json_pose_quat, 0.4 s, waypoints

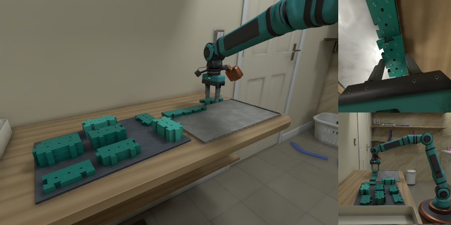R 782 -162 47, -1 0 -100, 100 -6 -1, 55. Camera 177 508 316, 77 -52 -36, -57 -82 -2
{"arm": {"position": [0.782, -0.162, 0.047], "rotation": [0.002, -0.727, -0.687, 0.001], "gripper": 0.055}}

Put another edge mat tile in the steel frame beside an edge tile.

{"arm": {"position": [0.782, -0.163, 0.037], "rotation": [0.000, -0.730, -0.684, -0.001], "gripper": 0.047}}
